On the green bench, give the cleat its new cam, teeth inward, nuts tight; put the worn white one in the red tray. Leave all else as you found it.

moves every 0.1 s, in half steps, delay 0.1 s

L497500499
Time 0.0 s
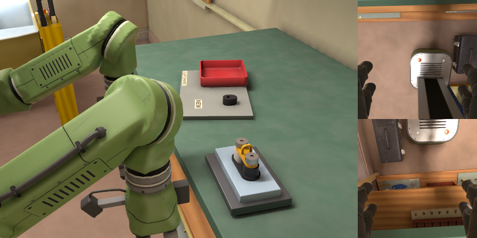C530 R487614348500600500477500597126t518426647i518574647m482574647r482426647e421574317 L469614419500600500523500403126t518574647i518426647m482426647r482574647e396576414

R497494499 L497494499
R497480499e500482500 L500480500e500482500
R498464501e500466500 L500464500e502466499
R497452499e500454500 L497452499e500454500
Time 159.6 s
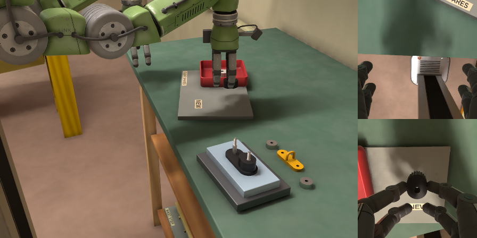C530 R526598476500600500492500400025t518479647i518521647m482515645r482484645e460553439 L466597524500600500529500404126t518574647i518426647m482426647r482574647e394559514

R494468434500536500500t500503499i500496499m500502501r500498501
R494482411500542500500
R493492397500546500500t500504499i500495499m500501500
R492496391498548501500r500501500
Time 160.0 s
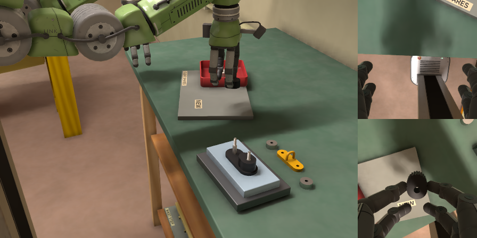C530 R525593458501600501462501408026t518479647i518521647m482517646r482482646e456553431 L466597524500600500529500404126t518574647i518426647m482426647r482574647e394559514

R493500393498548501500r500500499
R493500393498550501500t500503499i500496499m500501500r500499500
R493500393498550501500
R492500396498548501500i500495499r500499500
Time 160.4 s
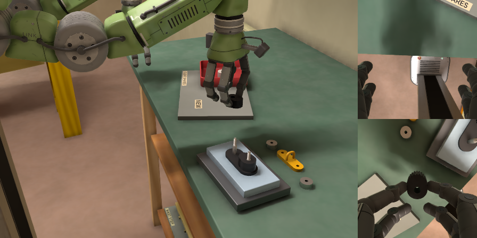C530 R524593432500600501427501431026t518479647i518521647m482517646r482482646e451555423 L466597524500600500529500404126t518574647i518426647m482426647r482574647e394559514

R492500400498544501500t500505499i500493498m500498500r500502500
R494502418500532500500i500492497m500497499r500503499
R495504436499520498500
R496508449i500493498
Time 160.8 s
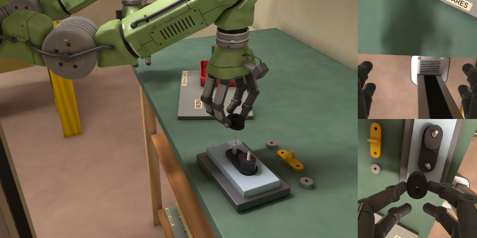C530 R523594416501600501415501448025t518479647i518520647m482515645r482484645e450556418 L466597524500600500529500404126t518574647i518426647m482426647r482574647e394559514

R496510461498502501500t500504498i500495499m500501500r500499500
R496506477498500501500i500496500m500502501r500498501
Rt500503499i500496499m500503501r500497501
Rt500503499i500495498m500501500r500499500
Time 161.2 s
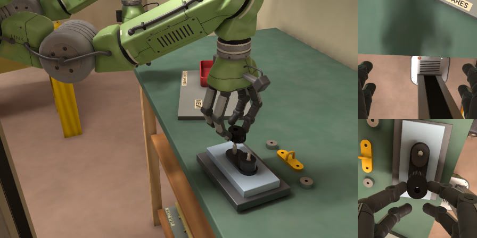C530 R523596410500600500414501449026t518479647i518521647m482517645r482482646e449556417 L466597524500600500529500404126t518574647i518426647m482426647r482574647e394559514

Rt500504499i500492498m500498500r500502500
Rt500505498r500503499
Rt500507498i500490497m500496499r500505499
R498500501500506500500t500506498i500491497r500502499
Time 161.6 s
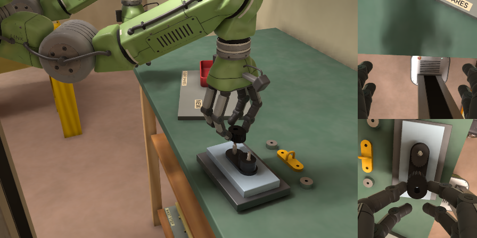C530 R523595410501600500414501448025t518480646i518521647m482514645r482485645e449556417 L466597524500600500529500404126t518574647i518426647m482426647r482574647e394559514

R502500503500520500500t500505499i500493498m500500499r500499500
R502506503500522500500t500504499i500494498m500502500
R501516502t500503499i500495499m500504501r500497501e500506500
R498522501i500496499r500497501e496506500
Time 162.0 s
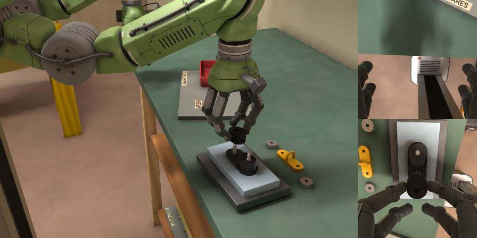C530 R524598411500600500409500459026t518479647i518521647m482515645r482484645e450557417 L466597524500600500529500404126t518574647i518426647m482426647r482574647e394559514

R498524501i500495499e496506500
R498518501t500505499i500493498m500499500r500501500
Rt500506498i500491497m500497499r500503499
R497500499i500490497m500496499r500504499
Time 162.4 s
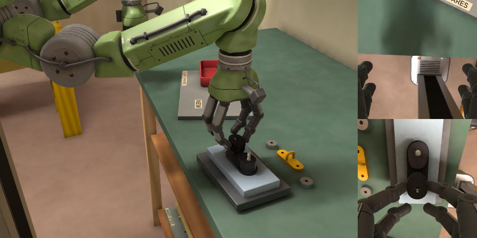C530 R524601411500600500409500459025t518480647i518521647m482516645r482484645e449559417 L466597524500600500529500404126t518574647i518426647m482426647r482574647e394559514

Ri500491497m500498499r500502499
Rt500504499i500493498m500500501r500499500
R497502499t500503499i500495498m500503501r500497500
R497510499i500495499r500497501
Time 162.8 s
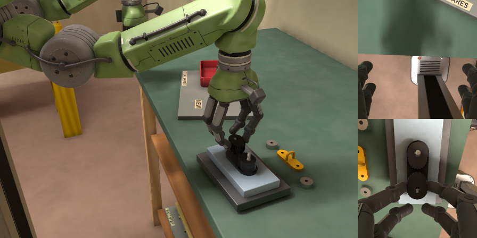C530 R523602411500600500409500459025t518479647i518521647m482514645r482484645e449559417 L466597524500600500529500404126t518574647i518426647m482426647r482574647e394559514

R498514501m500503501r500497501
R500516500t500505499i500493498m500499500r500501500
R499512498t500507498i500490497m500496499r500504499
hold
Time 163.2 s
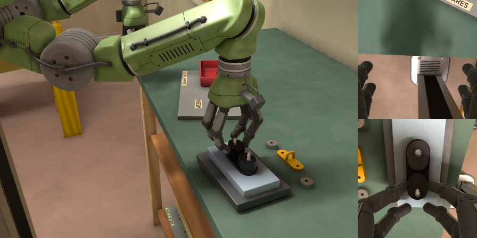C530 R523605411500600500409500459025t518480647i518521647m482515645r482484645e449561417 L466597524500600500529500404126t518574647i518426647m482426647r482574647e394559514

Rt500505498i500492497m500498499r500502499
Rt500504499i500493498m500502500r500499500
Rt500503499i500494498m500503501r500497501
Rt500502500i500497500m500501501r500499501
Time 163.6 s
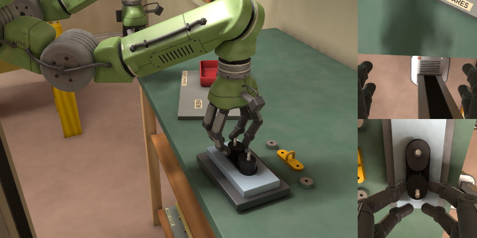C530 R523605411500600500409500459025t518480647i518521647m482514645r482485645e449561417 L466597524500600500529500404126t518574647i518426647m482426647r482574647e394559514

Rt500501500i500499500m500498500r500501500
Rt500499500i500501500m500499499r500501499
Rt500499499i500501499m500501499r500499499
Rt500498500i500502500m500503500r500498500
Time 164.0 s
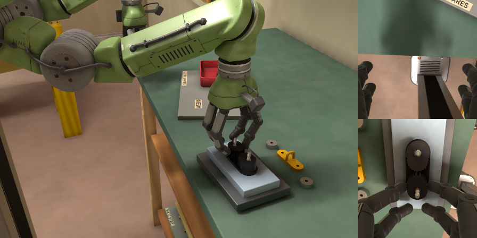C530 R524605411500600500409500459028t518478647i518522647m482514645r482485644e449561417 L466597524500600500529500404126t518574647i518426647m482426647r482574647e394559514

Rt500497500i500503500m500504500r500496500
Rt500493500i500506500m500510501r500491501
Rt500495500m500511502r500490502
Rr500491502
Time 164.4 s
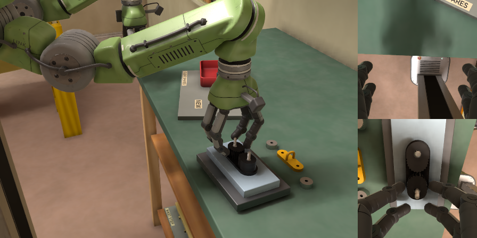C530 R524605411500600500409500459038t518472647i518527647m482522645r482478645e449561417 L466597524500600500529500404126t518574647i518426647m482426647r482574647e394559514

Ri500501500m500506501
hold
hold
R498480501t500501500i500498500m500498500r500502500
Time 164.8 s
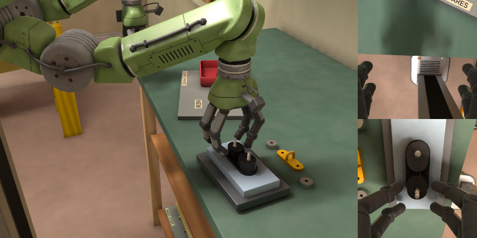C530 R524605411500600500409500459040t518472647i518528647m482528647r482473647e449561417 L466597524500600500529500404126t518574647i518426647m482426647r482574647e394559514

R503462501500502500500t500508498i500488497m500488497r500512497
R516454504t500502500i500497500m500498500r500502500
R533452509t500507499i500490498m500491498r500509498
R557460515500502500500t500499501i500503501m500503501r500496501
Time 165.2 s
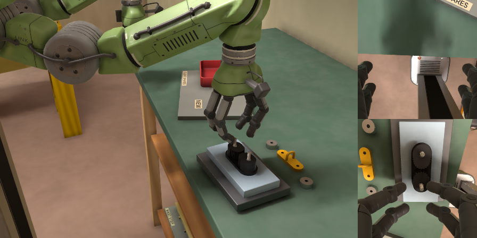C530 R528596412500600500409500459029t518476646i518522646m482522646r482479646e454555417 L466597524500600500529500404126t518574647i518426647m482426647r482574647e394559514

R577474517
R583502519500502500500
R580528518502504499500
R564550514
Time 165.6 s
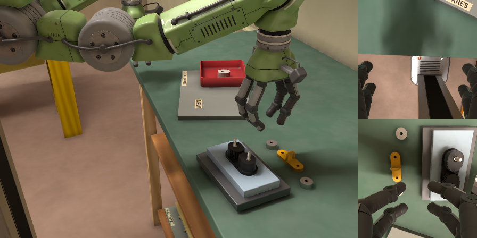C530 R545596416499600500408499461032t518476647i518524646m482524646r482476646e471552418 L466597524500600500529500404126t518574647i518426647m482426647r482574647e394559514

R546560510501502497500
R530552508
R519538505500502496500
R506520503
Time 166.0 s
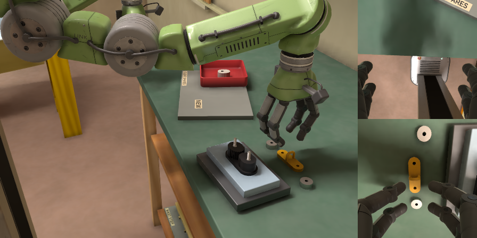C530 R554607418499600500407500463032t518476647i518524646m482524646r482476646e477555419 L466597524500600500529500404126t518574647i518426647m482426647r482574647e393559514

hold
hold
hold
R497516499
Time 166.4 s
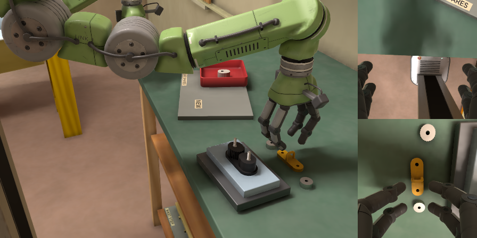C530 R554608418500600500407501463032t518476647i518524646m482524646r482476646e477556419 L466597524500600500529500404126t518574647i518426647m482426647r482574647e393559514

R497534499
R497534499
R498524501
R498512501
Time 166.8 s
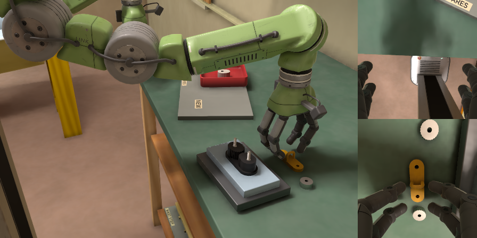C530 R554615418500600500407500463032t518476647i518524646m482524646r482476646e477559419 L466597524500600500529500404126t518574647i518426647m482426647r482574647e393559514

hold
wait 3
Rt500505500i500495500m500496500r500504500
hold
Rt500505500
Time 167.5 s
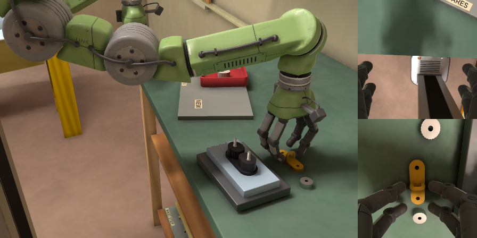C530 R554615418501600500407501463026t518480647i518521646m482521646r482478646e477559419 L466597524500600500529500404126t518574647i518426647m482426647r482574647e393559514

Rt500503500i500496500m500496500r500504500
Rt500501500i500499500m500499500r500501500
Rt500508497i500490496m500490497r500510497
Rt500515494i500479491m500480492r500520492
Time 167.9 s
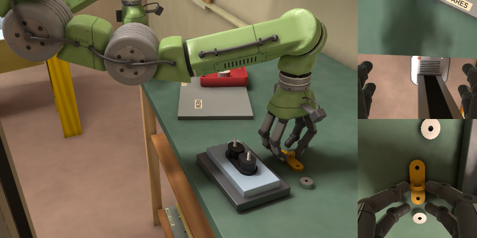C530 R554615418501600500407501463019t518483646i518518646m482518646r482482646e477559419 L466597524500600500529500404126t518574647i518426647m482426647r482574647e393559514

Rt500519492i500474488m500475489r500525489
Rt500516493i500477490m500484493r500516493
Rt500514495i500481493m500494498r500507498
Rt500510496i500486495m500499500r500502500
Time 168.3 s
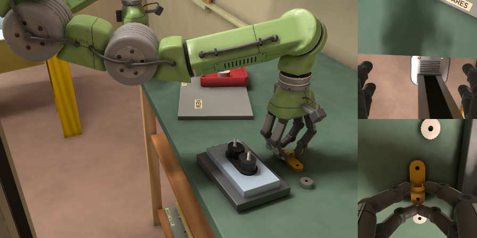C530 R554615418501600500407501463016t518485646i518516646m482506642r482494642e477559419 L466597524500600500529500404126t518574647i518426647m482426647r482574647e393559514

Rt500507498i500489497m500502501r500498501
Rt500505499i500492498m500504502r500496502
R497488499t500503500i500495499m500506503r500493503
R496470500t500503499i500496499m500507503r500493503
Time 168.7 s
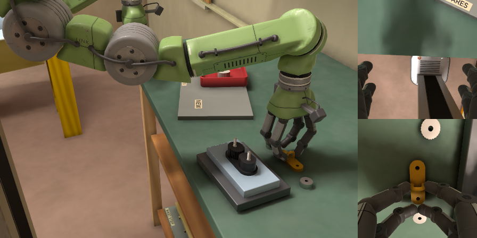C530 R554615418501600500407501463017t518484647i518517646m482509644r482490644e477559419 L466597524500600500529500404126t518574647i518426647m482426647r482574647e393559514

R489452497t500502499i500497499m500506502r500494502
R480442493498498501500m500504501r500496501
R467432487i500498499
R455424482t500502499m500502500r500498500
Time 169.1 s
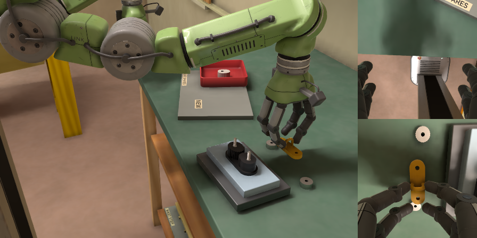C530 R550603416501600500407501462018t518483647i518518646m482515646r482485646e474555418 L466597524500600500529500404126t518574647i518426647m482426647r482574647e393559514

R439434475
R423460468t500501500i500498500m500502501
R422482469t500503499i500494499m500498500r500502500
R433496472t500506498i500491497m500495498r500506498
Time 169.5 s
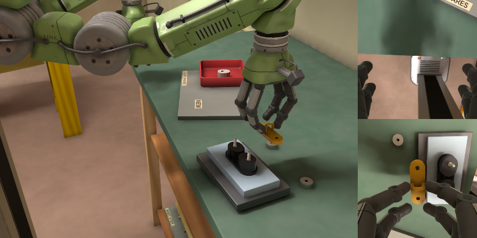C530 R536593410501600500407501462019t518483647i518518647m482517646r482484646e461553416 L466597524500600500529500404126t518574647i518426647m482426647r482574647e394559514

R447506478t500505498m500495498r500505498
R458512483i500494498m500498499r500502499
R471510489t500504499i500496499m500501501r500498501
R485502495t500503499i500497499m500503501
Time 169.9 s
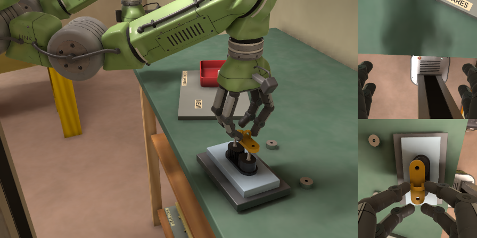C530 R526595406501600500408501462018t518484646i518517646m482513645r482488644e453555416 L466597524500600500529500404126t518574647i518426647m482426647r482574647e394559514

Rm500503501r500497501
Rt500502499i500497499r500497501
Rm500502501
R497500502t500501500
R495500503500498500500t500503499i500495499m500499500r500501500
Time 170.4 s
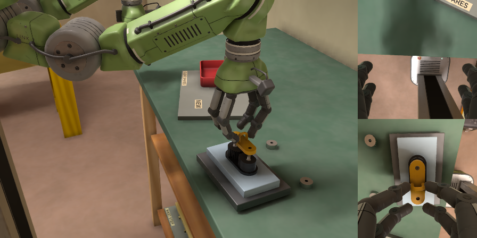C530 R526595406500600500407500462018t518483646i518518647m482516646r482484646e453555416 L466597524500600500529500404126t518574647i518426647m482426647r482574647e394559514

R495504503i500494498
R496508500i500495499
R497508499i500496499
Ri500497499m500501500r500499500
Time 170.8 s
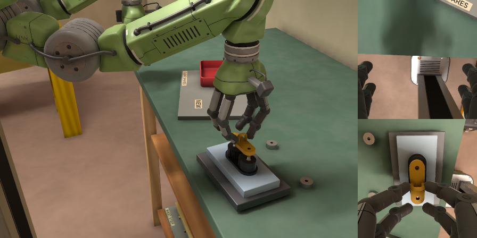C530 R525596406500600500408500461018t518483647i518517647m482515646r482485646e452556416 L466597524500600500529500404126t518574647i518426647m482426647r482574647e394559514

Rt500502499
R498498501502500499500i500497499r500498500
Rt500501500m500501500
R497498499500500500500t500503500i500495499m500499500r500501500
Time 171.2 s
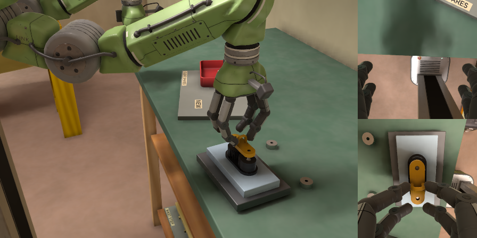C530 R526597406500600501408500461018t518483646i518518647m482516646r482484646e452556416 L466597524500600500529500404126t518574647i518426647m482426647r482574647e394559514

R497506499t500506499i500492498m500496499r500505499
R498518501
R498520501t500505498i500494498m500498499r500502499
Rt500503498i500495498m500501500r500499500
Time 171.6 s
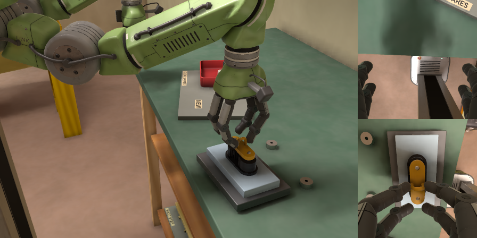C530 R526599406500600500408500461017t518484647i518517647m482513645r482488645e452558416 L466597524500600500529500404126t518574647i518426647m482426647r482574647e394559514

Rt500502499i500496499m500502501r500497501
Rm500503501
Ri500497499r500498501
Rt500501500i500498500m500501500r500499500
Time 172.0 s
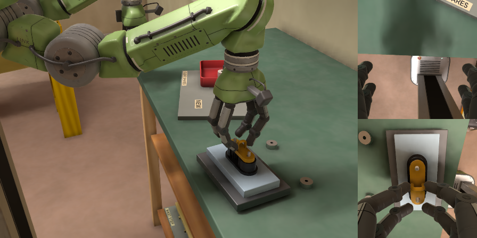C530 R526600406500600500408500461018t518483647i518517647m482515646r482485646e452558416 L466597524500600500529500404126t518574647i518426647m482426647r482574647e394559514

Rt500501500i500499500m500499500r500501500
Rt500499500i500501500m500499499r500500499
Rt500498500i500502500m500501500r500499500
Rt500497500i500503500m500502500r500498500
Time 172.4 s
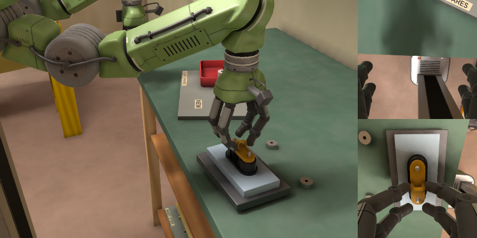C530 R526600406500600500408500461020t518482647i518518647m482514645r482485645e452558416 L466597524500600500529500404126t518574647i518426647m482426647r482574647e394559514

Rt500497500i500503500m500504500r500497500
Rt500494500i500506500m500508501r500493501
Rm500508501r500492501
hold
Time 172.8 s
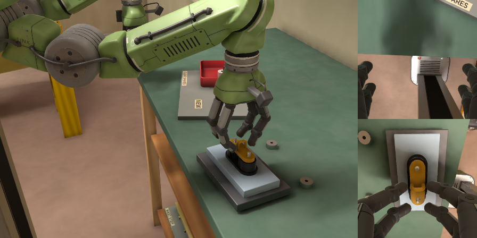C530 R526600406500600500408500461031t518476647i518524647m482521646r482479646e452558416 L466597524500600500529500404126t518574647i518426647m482426647r482574647e394559514

hold
Rm500502500r500498500
hold
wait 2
R500480500
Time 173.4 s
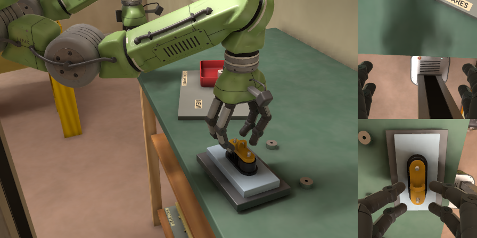C530 R526600406500600500408500461034t518475647i518525647m482525646r482475646e452558416 L466597524500600500529500404126t518574647i518426647m482426647r482574647e394559514

R507462496
R530466485
R557480474
R580490462
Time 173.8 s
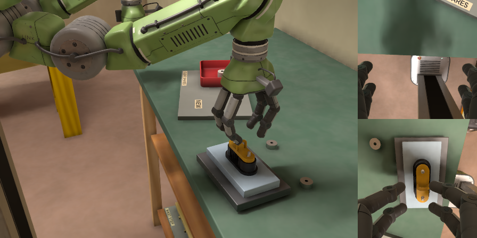C530 R532594403500600500408500461034t518475647i518525647m482525646r482475646e460553414 L466597524500600500529500404126t518574647i518426647m482426647r482574647e394559514

R593498457
R593514457
R585530459499502498500
R569552467
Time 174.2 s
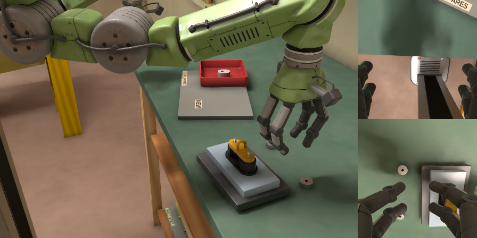C530 R553597394498600500408499462034t518475647i518525647m482525646r482475646e479549409 L466597524500600500529500404126t518574647i518426647m482426647r482574647e394559514

R553566476
R535560484
R521544492
R510524497
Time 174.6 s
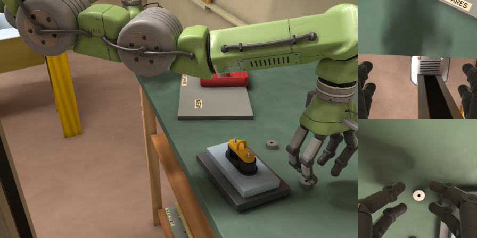C530 R562610390498600500408499462034t518475647i518525647m482525646r482475646e487549406 L466597523500600500529500404126t518574647i518426647m482426647r482574647e393559514

hold
hold
hold
hold
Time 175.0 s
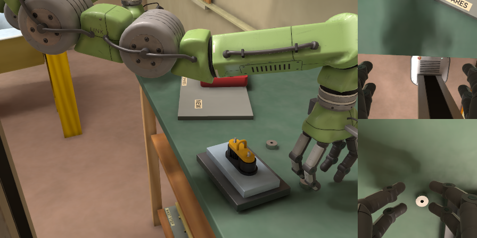C530 R562611389500600500407500462034t518475647i518525647m482525646r482475646e487550406 L466597524500600500529500404126t518574647i518426647m482426647r482574647e393559513

R497500502
R498500504
hold
hold
hold
